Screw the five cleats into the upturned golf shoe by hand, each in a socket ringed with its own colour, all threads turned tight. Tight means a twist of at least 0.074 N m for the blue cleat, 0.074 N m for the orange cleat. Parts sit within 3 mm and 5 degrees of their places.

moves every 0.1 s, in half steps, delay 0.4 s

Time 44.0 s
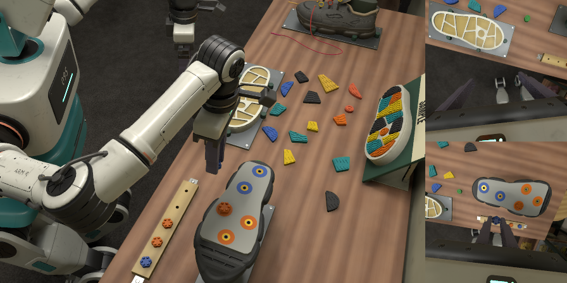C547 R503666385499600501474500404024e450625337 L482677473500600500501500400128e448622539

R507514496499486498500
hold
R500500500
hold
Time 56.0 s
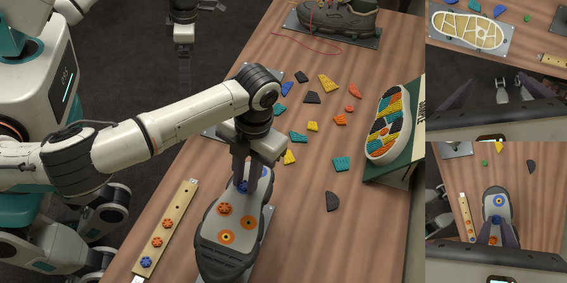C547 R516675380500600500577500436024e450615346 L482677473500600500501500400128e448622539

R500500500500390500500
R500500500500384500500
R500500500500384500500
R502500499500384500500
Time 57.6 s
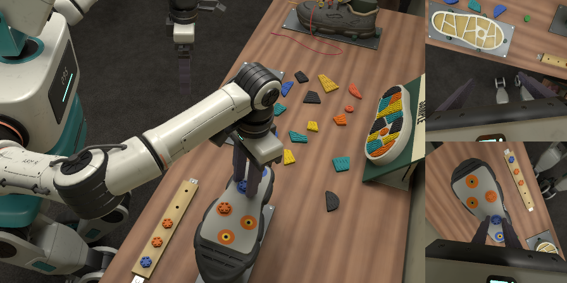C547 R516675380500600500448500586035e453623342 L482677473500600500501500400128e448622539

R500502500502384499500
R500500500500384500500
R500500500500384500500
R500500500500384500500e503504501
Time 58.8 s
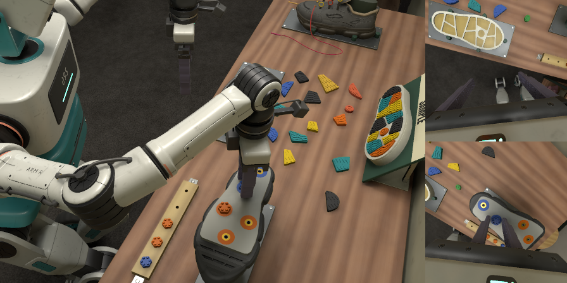C547 R516675380500600500518500402035e455629342 L482677473500600500501500400128e448622539

hold
hold
hold
R500500500500550500500e494490499
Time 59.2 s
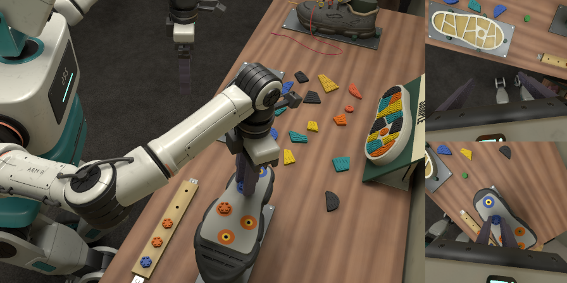C547 R516675380499600500537500407024e456630342 L482677473500600500501500400128e448622539

R500500500500598500500
R500500500500614500500
R500500500500616500500
R500500500500616500500
R500500500500616500500
R500500500500618500500e496488500
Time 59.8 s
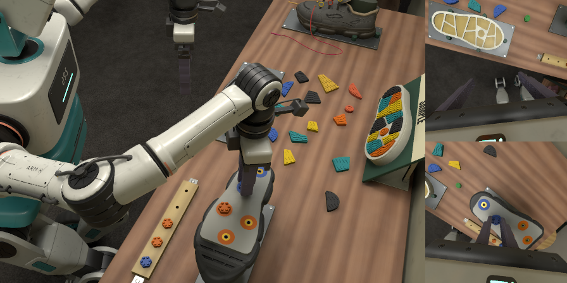C547 R516675380499600500501500400024e455628342 L482677473500600500501500400128e448622539

R500500500500618500500
R500500500498616501500
R500500500498616501500
R500500500500616500500
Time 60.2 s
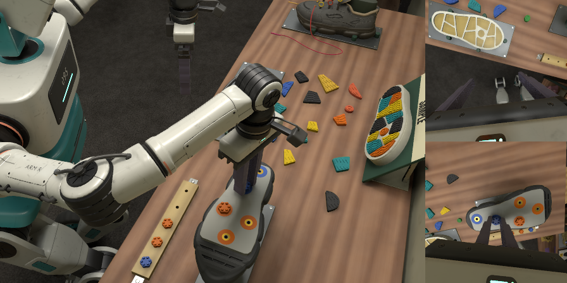C547 R516675380499600500423500436024e455628342 L482677473500600500501500400128e448622539

R500500500500616500500
R500500500498616501500e496486505
R500500500498618501500
R500500500500618500500
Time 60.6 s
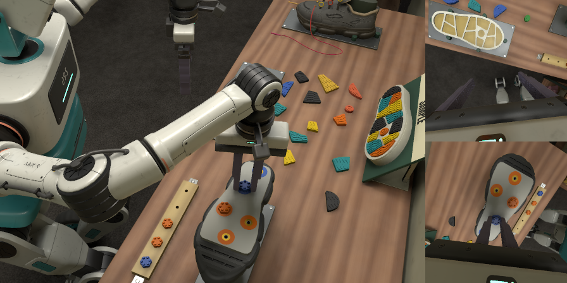C547 R516675380499600500402499520024e454625342 L482677473500600500501500400128e448622539

R500500500500616500500
R500500500500616500500e496484505
R500500500500616500500
R500500500500616500500
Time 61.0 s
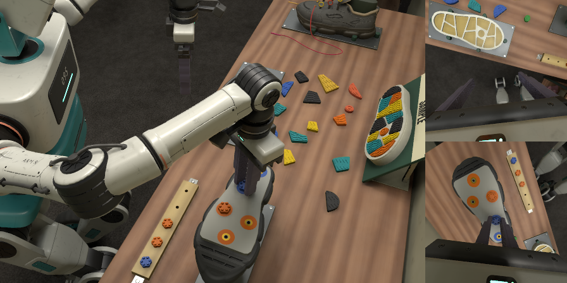C547 R516675380499600500444500583024e453623343 L482677473500600500501500400128e448622539

R500500500498616501500
R500502500500616500500
R500502500500616500500
R500502500500618500500e495480510
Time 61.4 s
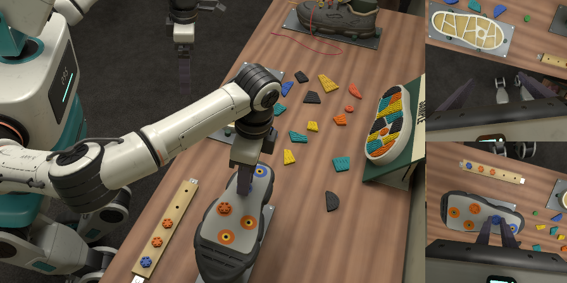C547 R516675380500600500540500592024e452620343 L482677473500600500501500400128e448622539

R500502500498618501500
R500502500500614500500
R500502500500604500511
R500502500500566500500
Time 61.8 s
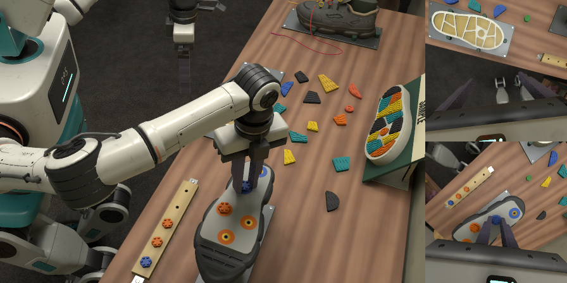C547 R516675380500600500593500537024e451618344 L482677473500600500501500400128e448622539

R500500500500526500500
R500500500500504500500
R500500500500488500500
R500500500500452500500
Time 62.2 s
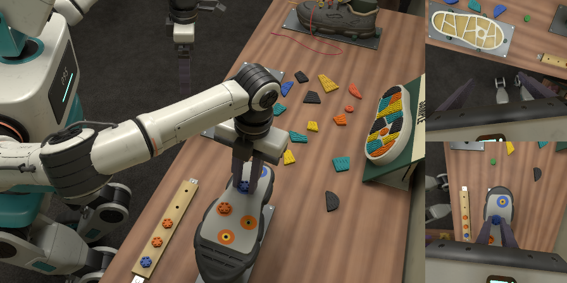C547 R516675380500600500583500445024e450615345 L482677473500600500501500400128e448622539

R502500499500414500500
R502500499500396500500
R500500500500392500500
R498500501500390500500
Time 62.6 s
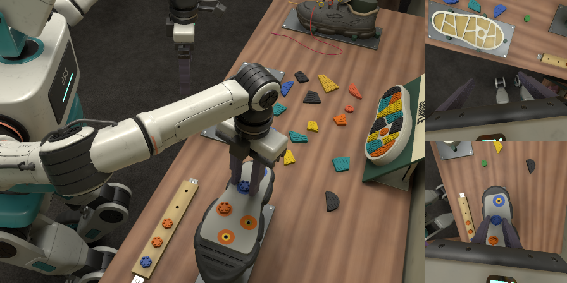C547 R516675380500600500579500438035e450614346 L482677473500600500501500400128e448622539

R500500500500388500500
R500500500500388500500e503506498
R500500500500390500500
R500500500500390500500
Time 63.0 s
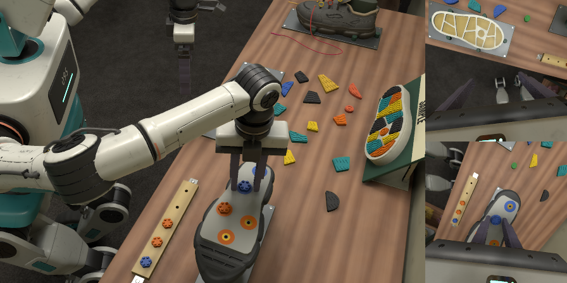C547 R516675380500600500600500496035e451618344 L482677473500600500501500400128e448622539

R500502500500390500500
R500500500500390500500
R500500500500390500500
R500500500500390500500
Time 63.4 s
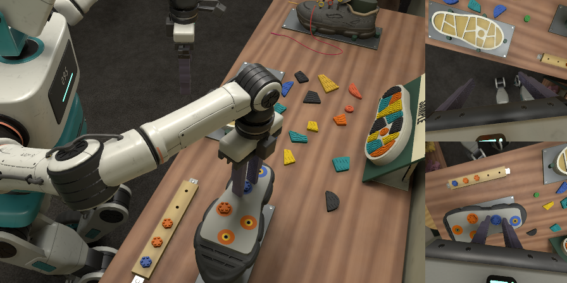C547 R516675380500600500569500573035e452620343 L482677473500600500501500400128e448622539

R500500500500390500500e501506497
R500500500500390500500
R500500500500390500500
R500500500501390502500
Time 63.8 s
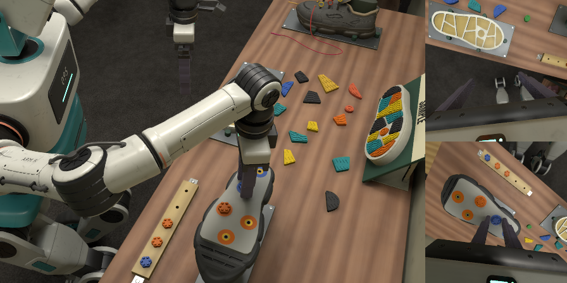C547 R516675380500600500481500598035e453623343 L482677473500600500501500400128e448622539

R500500500501390502500
R500500500500388500500
R500500500500388500500e499502498
R500500500500390500500
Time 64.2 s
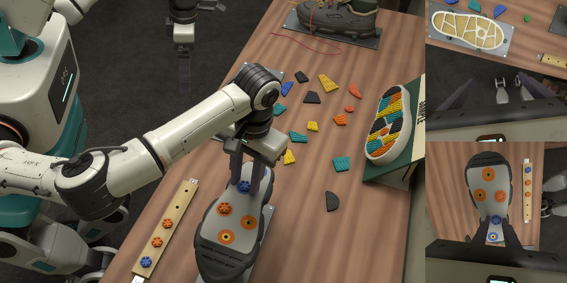C547 R516675380500600500414500551035e454625342 L482677473500600500501500400128e448622539

R500500500500398500481
R500502500500436500500
hold
hold
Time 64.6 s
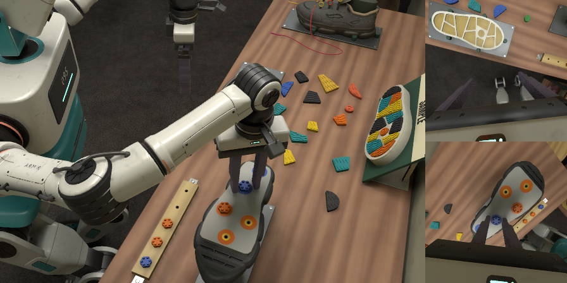C547 R516675380500600500405500469035e454626342 L482677473500600500501500400128e448622539

hold
hold
hold
hold
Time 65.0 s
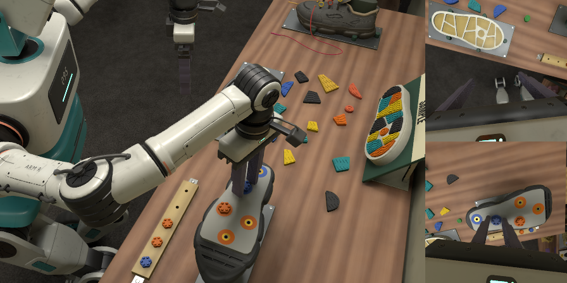C547 R516675380500600500431500428035e455628342 L482677473500600500501500400128e448622539

R500498500500544500490
R500498500500588500500
R500498500500602500500
R500498500500604500500
R500498500500604500500e495486503
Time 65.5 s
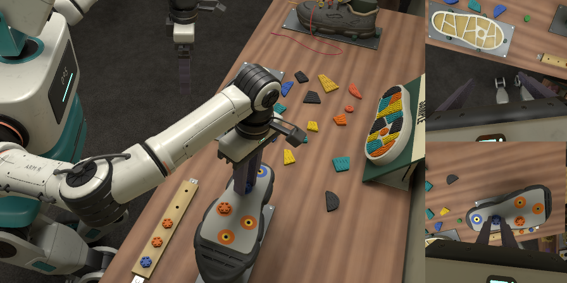C547 R516675380500600500427500431024e455628342 L482677473500600500501500400128e448622539

R500498500500604500500
R500498500500604500500
R500498500500604500500
R500498500500604500500
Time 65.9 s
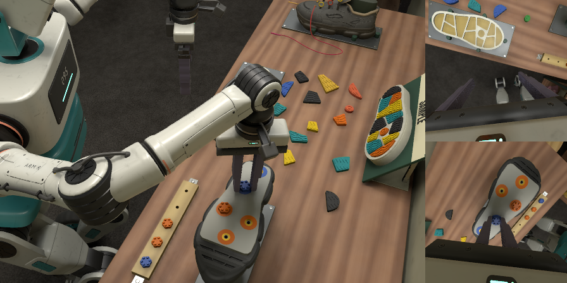C547 R516675380500600500400500503024e454627342 L482677473500600500501500400128e448622539

R500498500500604500500
R500498500500604500500e495486503
R500498500500604500500
R500498500500604500500
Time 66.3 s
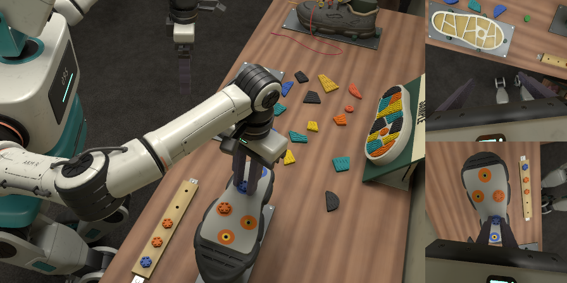C547 R516675380500600500432500573024e453624342 L482677473500600500501500400128e448622539

R500498500500604500500
R500498500500604500500
R500498500498604501500
R500498500498604501500e495484508
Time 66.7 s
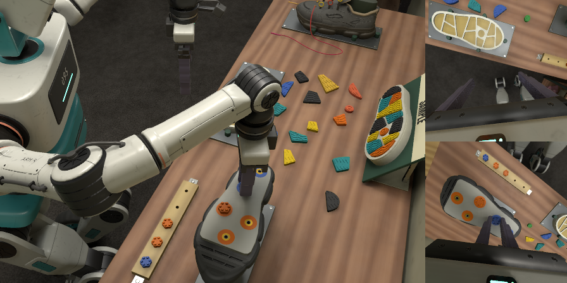C547 R516675380500600500505500600024e453622343 L482677473500600500501500400128e448622539

R500498500500602500500
R500498500500588500500
R500498500500574500500
R500500500500564500500
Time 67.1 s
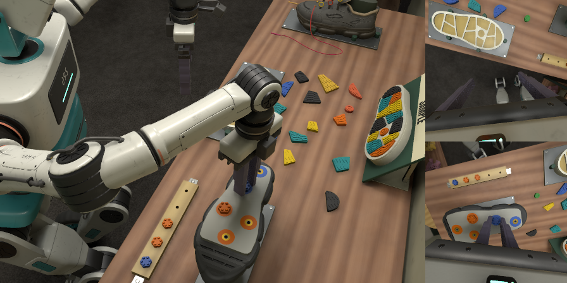C547 R516675380499600500575501567024e452620343 L482677473500600500501500400128e448622539

R500500500500552500500
R500500500500540500500
R500500500500530500500
R500500500500518500500
